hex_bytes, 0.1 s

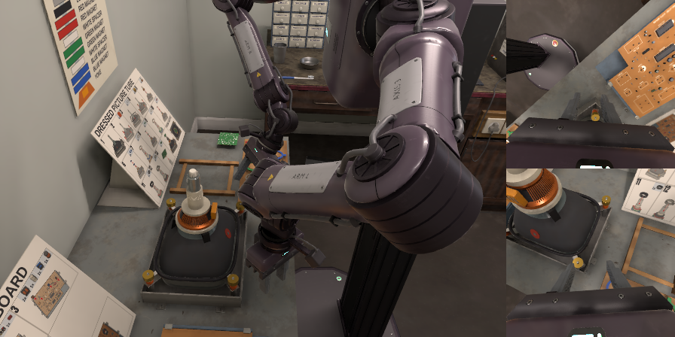R -13 705 837, -49 84 -22, -41 0 91, 60. L 55 675 493, 0 100 1, -74 1 -68, 38. Base. Camera 834, 1 61 79, 100 -2 0

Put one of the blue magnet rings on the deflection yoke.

78685F8237FD8097EC752800800800800800800A80800800800
